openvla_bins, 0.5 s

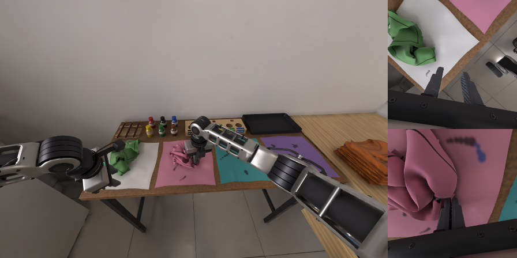R 13 147 607, -6 75 66, 95 -16 27, 2. L -270 165 441, 0 55 84, 49 73 -48, 36. Base. Head 0 42. Camera 1330, 0 -74 -67

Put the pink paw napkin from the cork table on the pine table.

126 112 112 128 128 128 0 128 128 128 128 128 128 83 128 128 128 128 128
